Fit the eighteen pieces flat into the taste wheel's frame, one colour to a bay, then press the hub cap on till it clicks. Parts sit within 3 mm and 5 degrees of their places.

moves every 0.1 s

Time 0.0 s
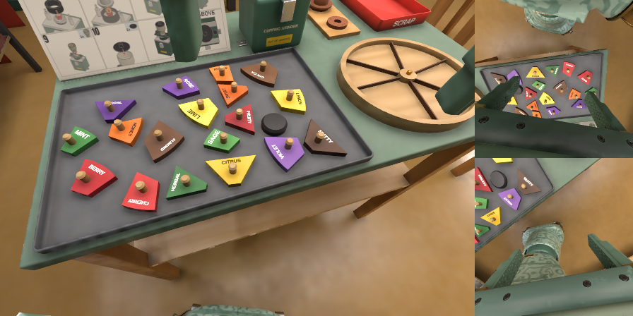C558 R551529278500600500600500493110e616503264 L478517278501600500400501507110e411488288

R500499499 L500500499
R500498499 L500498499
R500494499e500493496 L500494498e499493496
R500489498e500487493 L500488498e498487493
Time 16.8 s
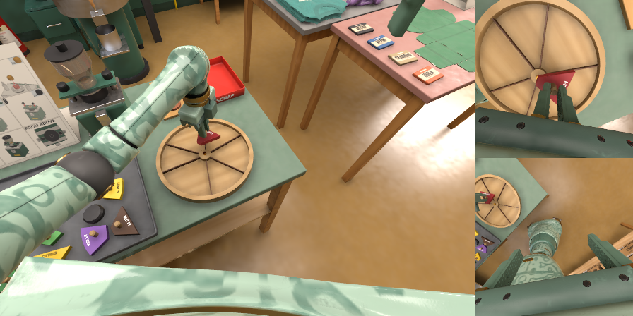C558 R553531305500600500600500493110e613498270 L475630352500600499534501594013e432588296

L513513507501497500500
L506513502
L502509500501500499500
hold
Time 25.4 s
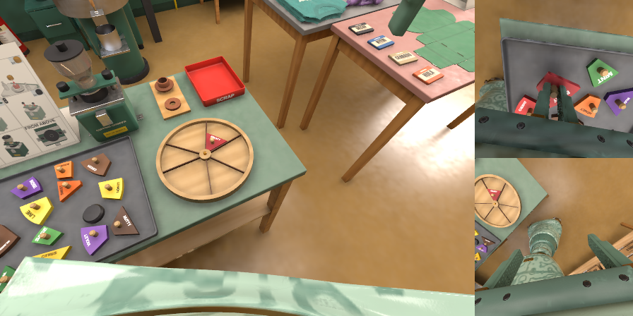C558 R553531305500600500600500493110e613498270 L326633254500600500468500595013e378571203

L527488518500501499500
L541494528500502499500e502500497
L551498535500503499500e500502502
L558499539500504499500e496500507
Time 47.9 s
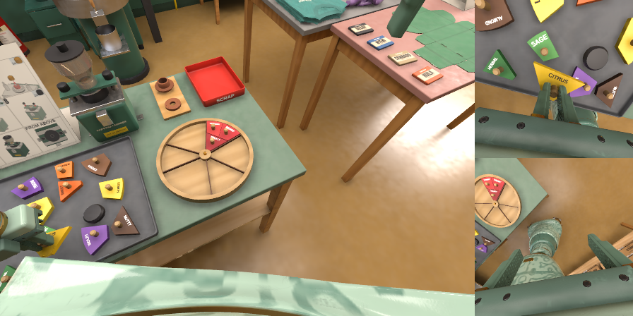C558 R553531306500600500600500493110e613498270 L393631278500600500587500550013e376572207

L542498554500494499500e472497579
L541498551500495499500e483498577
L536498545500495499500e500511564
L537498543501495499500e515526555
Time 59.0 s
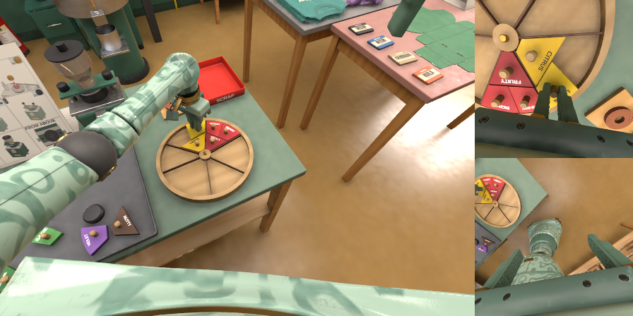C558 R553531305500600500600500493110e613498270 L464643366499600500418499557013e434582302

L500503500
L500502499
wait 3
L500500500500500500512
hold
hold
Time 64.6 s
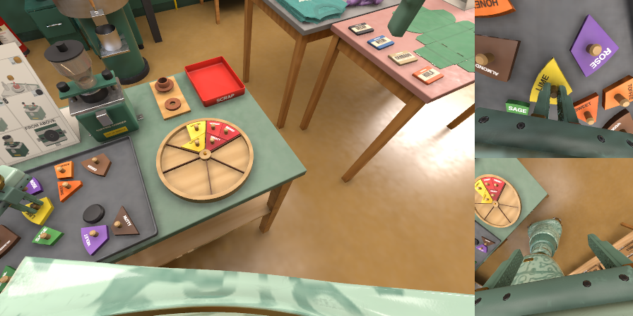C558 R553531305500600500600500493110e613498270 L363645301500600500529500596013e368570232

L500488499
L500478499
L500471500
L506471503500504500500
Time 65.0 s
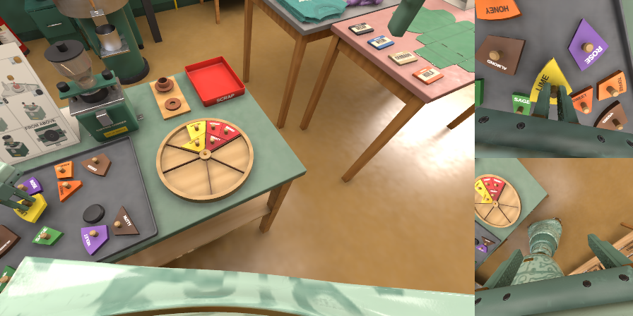C558 R553531305500600500600500493110e613498270 L363638301500600501529499596013e366566230

L514478509500508500500
L529487519500515500500e495491521
L543494528500522500500e494488534
L548497530500525500500e497492539
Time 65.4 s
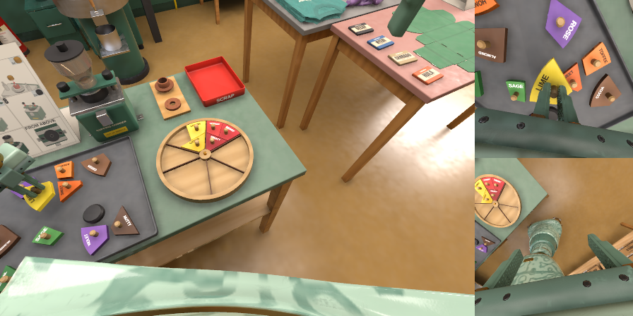C558 R553531305500600500600500493110e613498270 L374630309500600500548500588013e364560239

L547498529500526499500e506511535
L549498531501526499500e517533533
L557499536502530499500e527544540
L561498539502533500500e534542546
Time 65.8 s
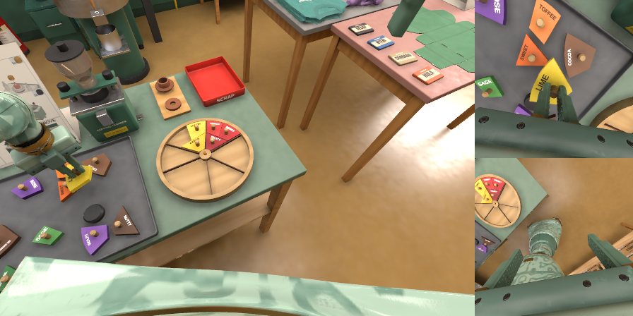C558 R553531305500600500600500493110e613498270 L395630322500600500578500562013e370571255

L564498541501534500500e540535550
L563497541501533500500e544527551
L563497540502533500500e547521549
L562498539502533500500e551516546
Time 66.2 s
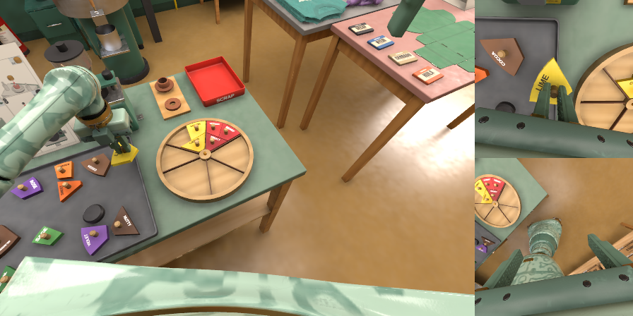C558 R553531305500600500600500493110e613498270 L422630339500600499599500517013e389583276

L560499538501532500500
L557500536501530500500
L548502529502525500500
L537506522501519499500
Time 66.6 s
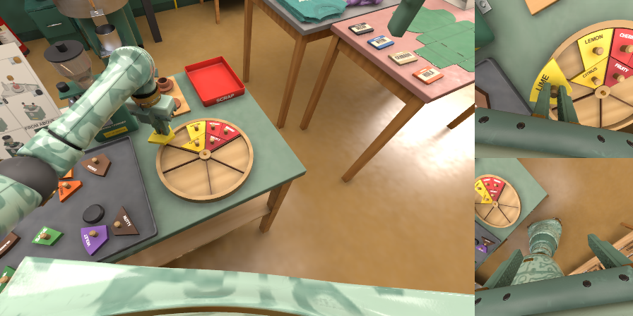C558 R553531305500600500600500493110e613498270 L446630353499600500597501474013e410585292

L523513514501512499500
L512518508501506499500
L504519502
L500515500
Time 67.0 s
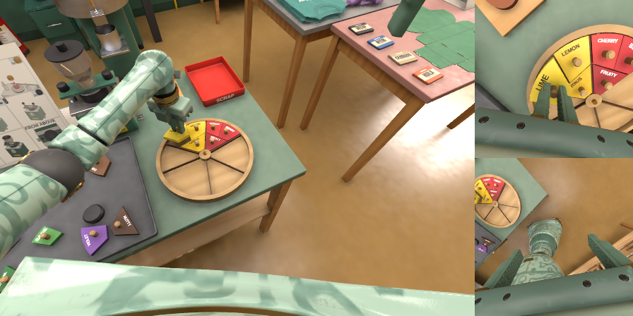C558 R553531305500600500600500493110e613498270 L453636358500600500592500462013e419586295

L499509499
L499504499500500500500
hold
hold
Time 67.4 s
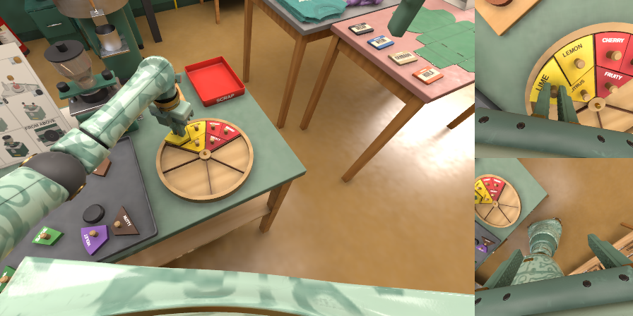C558 R553531305500600500600500493110e613498270 L453639358500600500592500462013e419587294

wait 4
L500499499
hold
hold
hold
L500501501
L501503501500500501500
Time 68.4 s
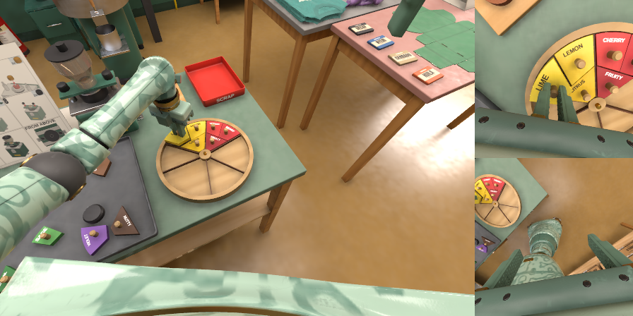C558 R553531305500600500600500493110e613498270 L453639358500600500593500462013e419587294

L501504501
L501503501500500501500
L500503500
L500504500
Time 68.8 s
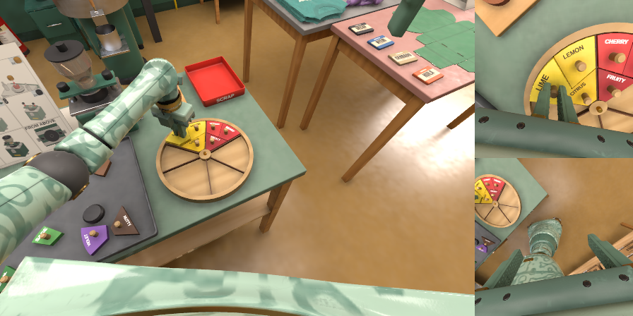C558 R553531305500600500600500493110e613498270 L453641358499600500593501462013e420587295

L500505499
L500505499
L500504500
L500503500
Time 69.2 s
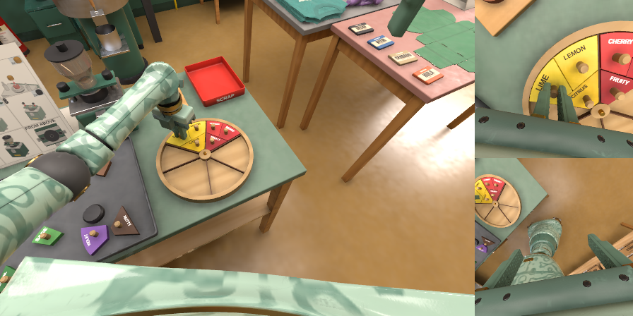C558 R553531305500600500600500493110e613498270 L453643358499600500592501462013e421587294

L500502500
hold
hold
L500501499500500500512
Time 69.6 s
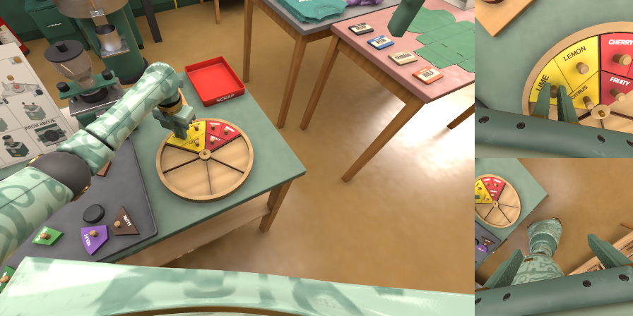C558 R553531305500600500600500493110e613498270 L453643358499600500593501462013e421587295

hold
hold
hold
L500498499
L500493499
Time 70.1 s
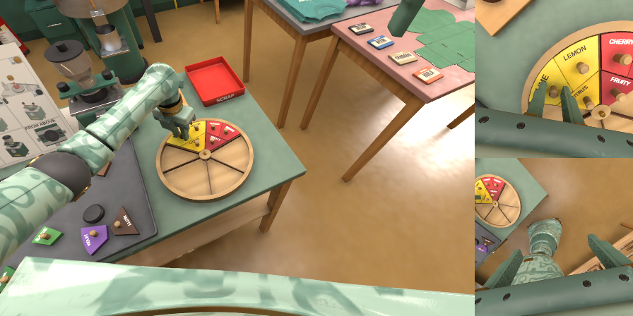C558 R553531305500600500600500493110e613498270 L453644358499600500592501462025e421587294

L499487499
L499480499
L497478496
L489483488500498500500
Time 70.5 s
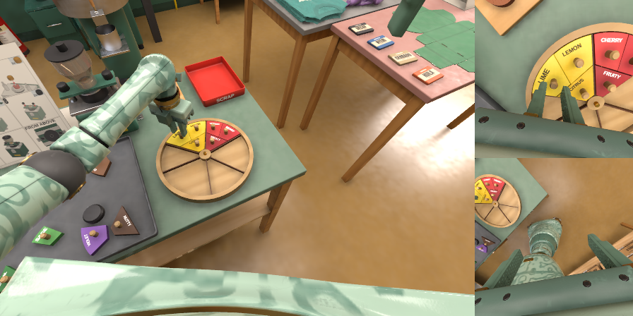C558 R553531305500600500600500493110e613498270 L452636357499600500593501462025e418586295

L481490478500496500503
L470496465499494500500e464509473
L461500454499492500500
L455502447499491500500
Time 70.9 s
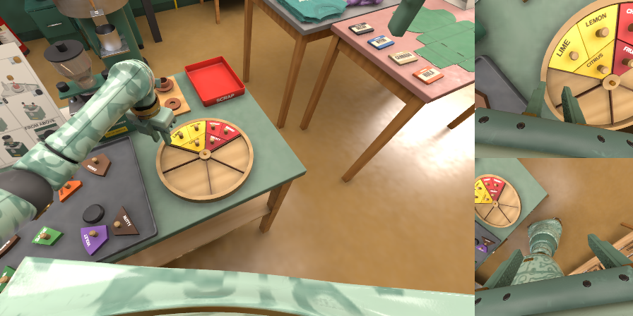C558 R553531305500600500600500493110e613498270 L441633344499600501595501470028e403589284

L454502445499490500500
L453502445499490499500
L453502445498490499500e453480445
L454502444498490500500e456471444
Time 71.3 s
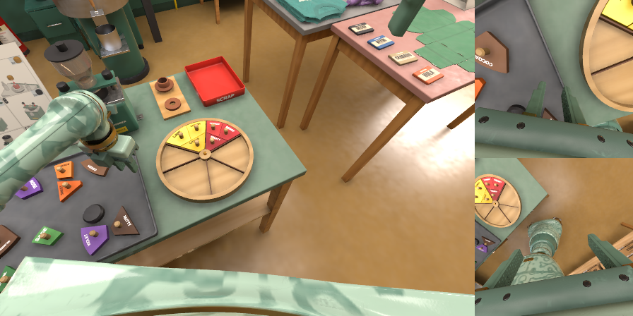C558 R553531305500600500600500493110e613498270 L421634321500600501599501484028e381583262

L456501447499490500500e460461448
L467500460499493500500e468458464
L478500474499495500500e477459482
L482501481499496500500e481457492
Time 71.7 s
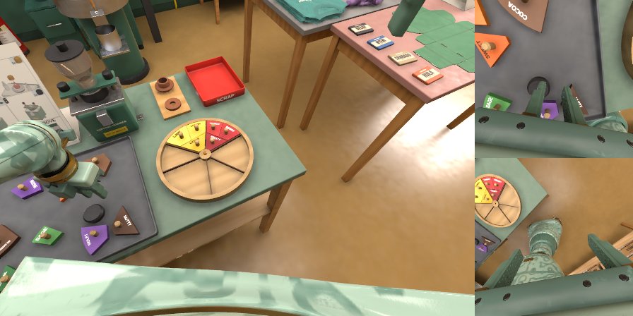C558 R553531305500600500600500493110e613498270 L407634305499600500600501494028e367567246

L483501481499496500500e483450498
L482500480500496500500e485431511
L483500479500496500500e494409535
L482500476499496500500e506408544
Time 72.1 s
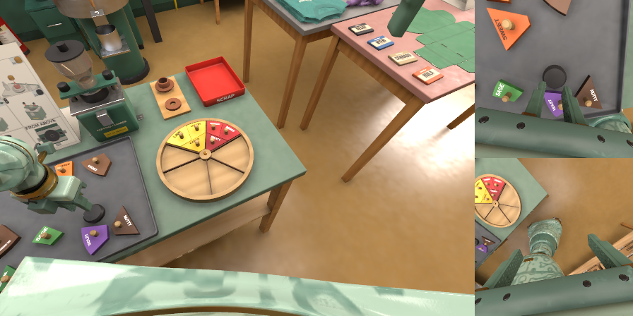C558 R553531306500600500600500493110e613498270 L400634297499600501600501499028e361538252

L477499473499495500500e512430530
L474499471500494500500e510453511
L469500463501493499500
L461501454500492499500
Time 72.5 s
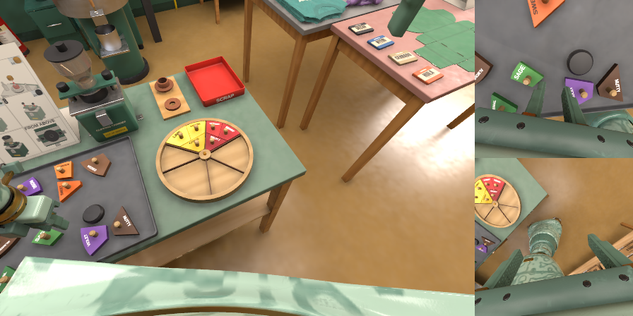C558 R553531305500600500600500493110e613498270 L389634284500600501600500507028e365515259

L458500450500491500500
L460501451500491500500
L466501458500492500500
L474501467499494500500
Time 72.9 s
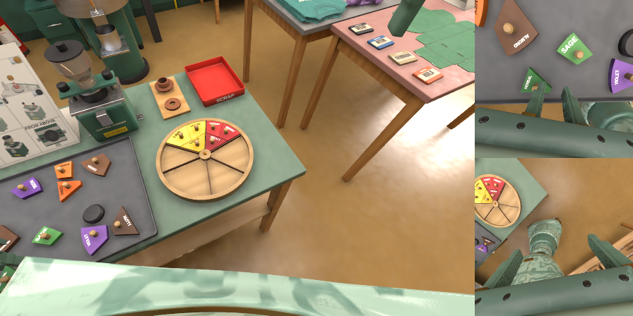C558 R553531305500600500600500493110e613498270 L372634264501600501598499520028e366508253

L483502478
L491503489499498500500
L496503495
hold
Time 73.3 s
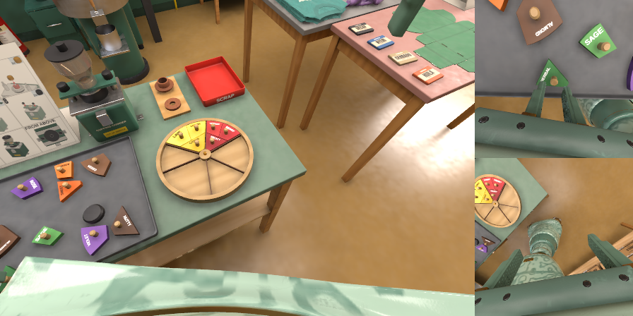C558 R553531305500600500600500493110e613498270 L367635258501600500597499523028e366508251

L500501499500500501500
hold
hold
hold
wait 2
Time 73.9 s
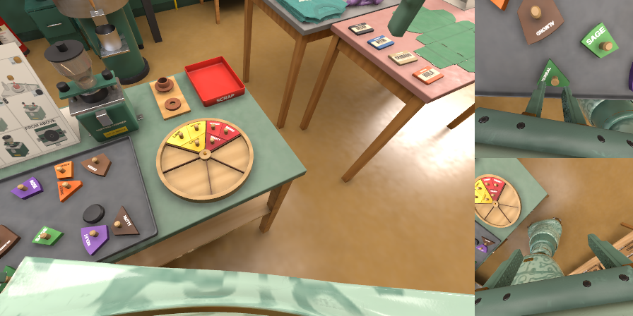C558 R553531305500600500600500493110e613498270 L367635258500600500597500524028e366509250

L500502501
L500506502
L500512501
L500516501
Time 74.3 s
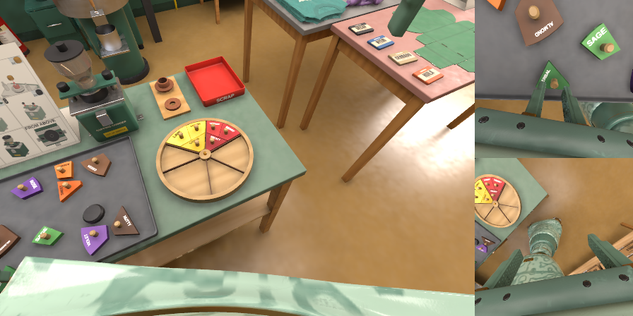C558 R553531305500600500600500493110e613498270 L367638258500600500597500523028e365512250

L500515501
L501512500
L500508500
L500504500500500500472
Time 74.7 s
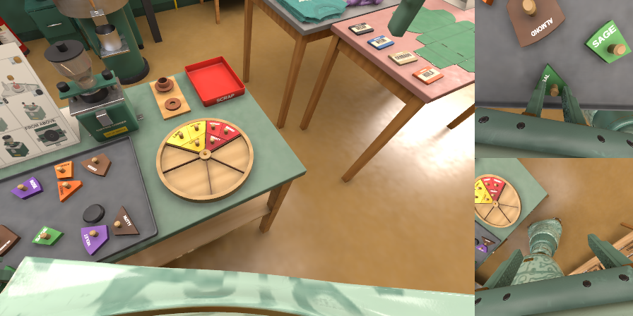C558 R553531305500600500600500493110e613498270 L367643258500600500597500524028e363517249

hold
hold
hold
hold
Le499501493
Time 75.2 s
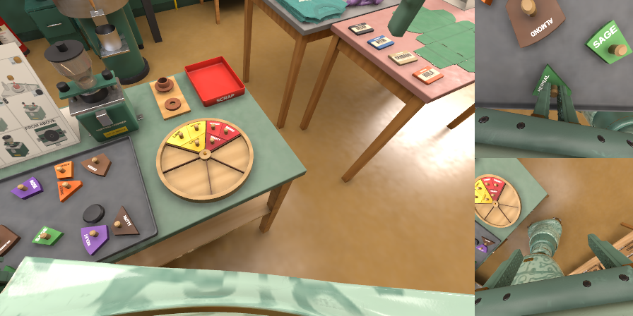C558 R553531305500600500600500493110e613498270 L367644258500600500597500524013e363518249

Le498502488
hold
Le499502491
L501497500
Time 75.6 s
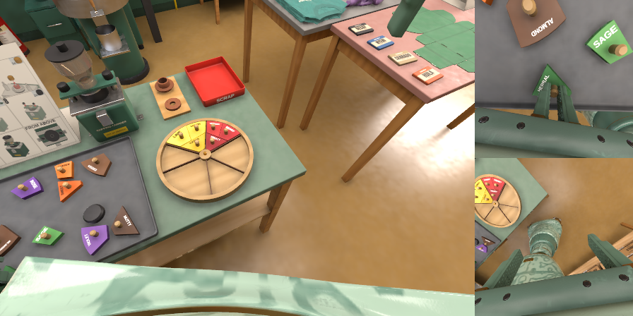C558 R553531305500600500600500493110e613498270 L367644258500600500597500524013e362518245

L501491500
L500482499
L500473500e508473502
L502472503
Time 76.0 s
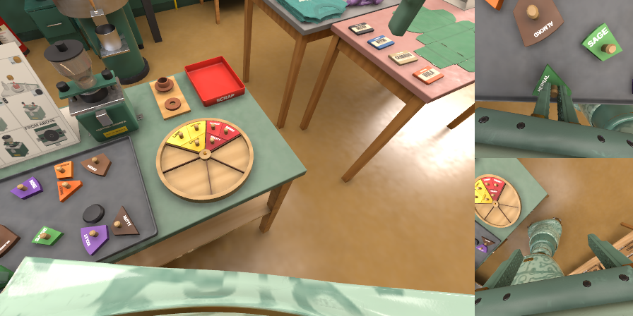C558 R553531305500600500600500493110e613498270 L367637258500600500597500524013e364511245

L506477509
L513485521
L522492535
L530497545500499499500
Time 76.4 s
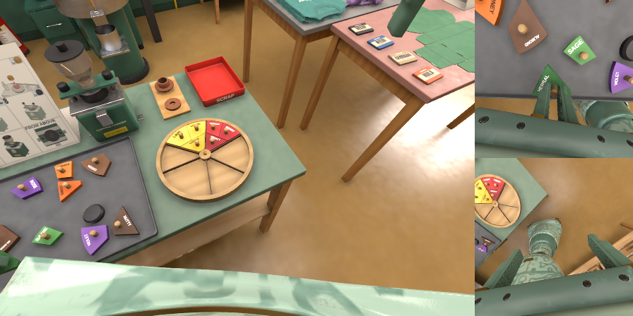C558 R553531305500600500600500493110e613498270 L372630267500600500597500524013e367505249

L536498551
L540499552500499500500
L542499552500499500500e488545504
L543499549e488562500
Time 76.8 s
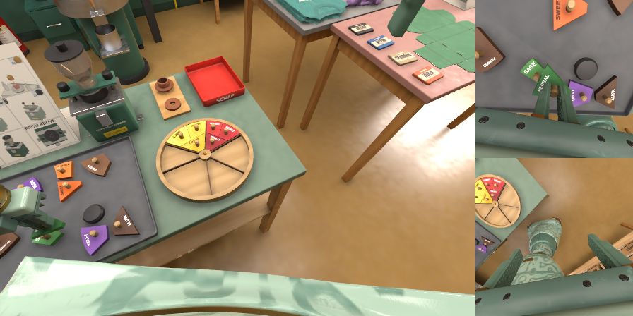C558 R553531305500600500600500493110e613498270 L389630289500600499597500526013e363518252

L541498545501499500500
L540498542501499500500
L543498543501499500500e519607507
L548499544501499501500
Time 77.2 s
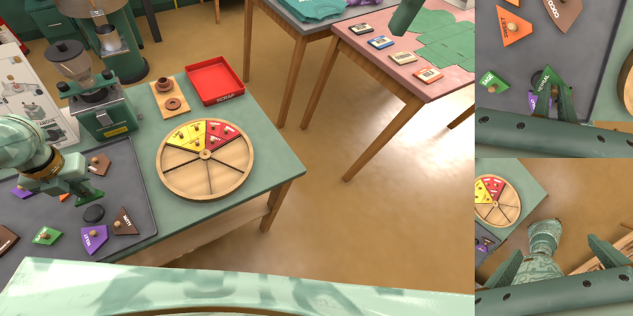C558 R553531305500600500600500493110e613498270 L407630307501600499596499528013e364558252

L552499545
L555498543501500501500
L555498539
L555498536501499500500
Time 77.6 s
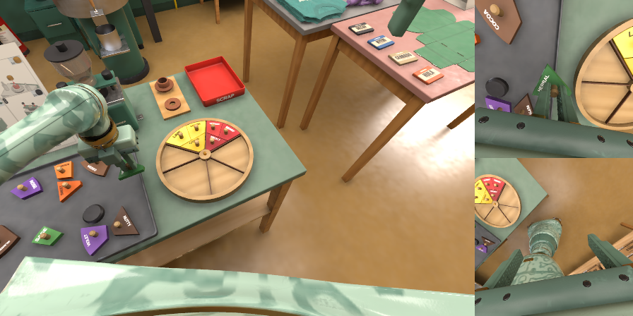C558 R553531305500600500600500493110e613498270 L426629323501600500596500530013e382579271

L557499534e549518544
L553500529501499501500e548513536
L546502524501499501500e543509529
L534506518
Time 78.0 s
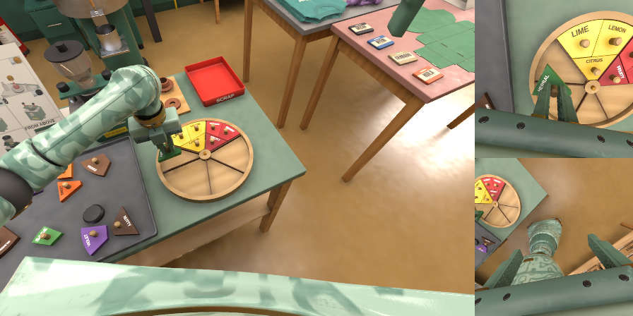C558 R553531305500600500600500493110e613498270 L452630337500600500595500531013e402585287

L523514511
L512518506
L504518502
L500514500
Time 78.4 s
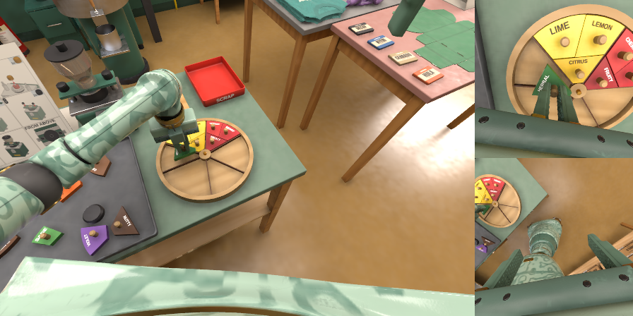C558 R553531305500600500600500493110e613498270 L459636341500600500595500532013e410588289

L499508499
L499504500
L500501500
hold
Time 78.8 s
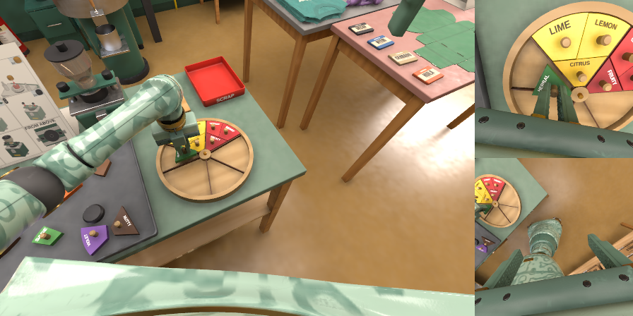C558 R553531305500600500600500493110e613498270 L459639341500600500595500531013e410589288

hold
L499500500500499500500
L500501500
L501503500
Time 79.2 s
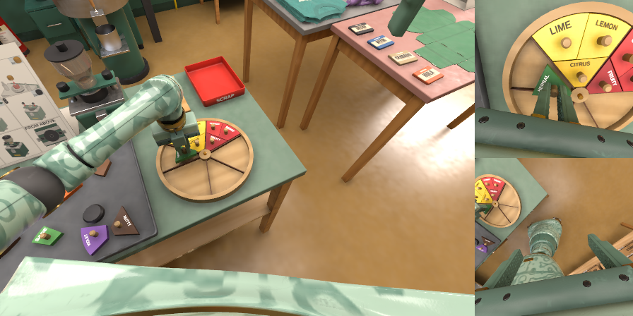C558 R553531305500600500600500493110e613498270 L459639341500600500595500532013e410589288

L501504500
L500504500
L500504500
L500504500
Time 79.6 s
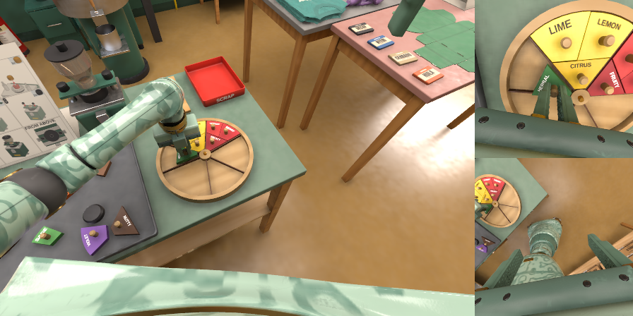C558 R553531305500600500600500493110e613498270 L459641341500600500595500532013e411590288

L501504500
L502504500
L503504500
L503503500
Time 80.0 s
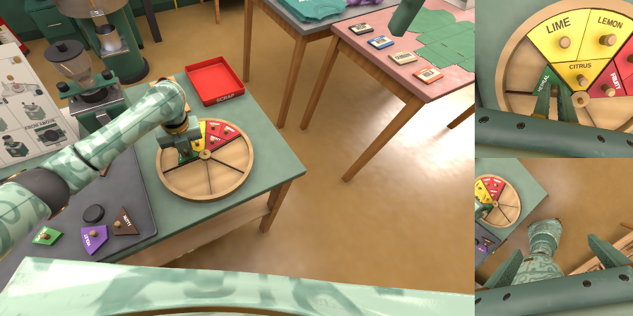C558 R553531305500600500600500493110e613498270 L460643341500600500595500532013e412590288

L502502499
hold
hold
L500500500500500500512
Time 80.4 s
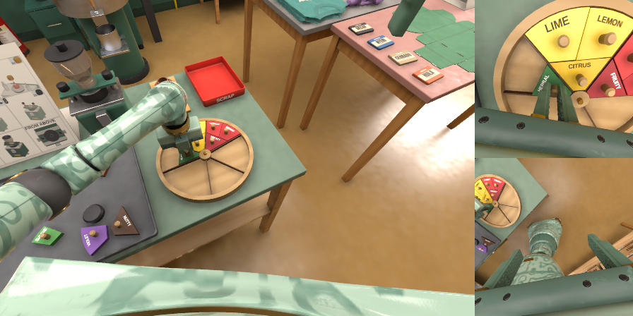C558 R553531305500600500600500493110e613498270 L460643341500600500595500532013e412591288

hold
L500500500
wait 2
L500496499
L500490499
